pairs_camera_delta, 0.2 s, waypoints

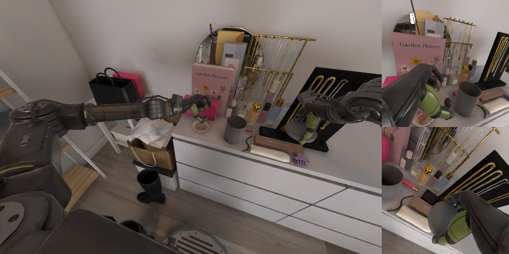R 365 12 468, 0 70 72, 32 -68 66, 82, tips 15 0 125, 21 96 126, 4 97 125, -13 92 122, -27 91 109. L 78 -58 572, 79 48 38, -33 86 -40, 26, tips 16 -18 107, 16 -76 108, 6 -44 74, -10 -40 65, -21 -39 59. Camera 519, 0 -70 -72

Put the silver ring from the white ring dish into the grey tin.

R: position x=+1 y=+1 z=+1 rotation rx=-0.1 ry=+0.2 rz=+0.3 grip=-14 thumb thumb_x=+2 thumb_y=+47 thumb_z=-6 index index_x=-1 index_y=-27 index_z=+0 middle middle_x=+0 middle_y=-17 middle_z=+0 ring ring_x=+0 ring_y=-6 ring_z=+0 little little_x=-1 little_y=+2 little_z=-1 | L: position x=-10 y=-4 z=+3 rotation rx=+3.6 ry=+0.9 rz=+7.8 grip=+2 thumb thumb_x=+0 thumb_y=+2 thumb_z=+0 index index_x=+0 index_y=-2 index_z=+0 middle middle_x=+0 middle_y=+0 middle_z=+0 ring ring_x=+0 ring_y=+0 ring_z=+1 little little_x=+0 little_y=+0 little_z=+0
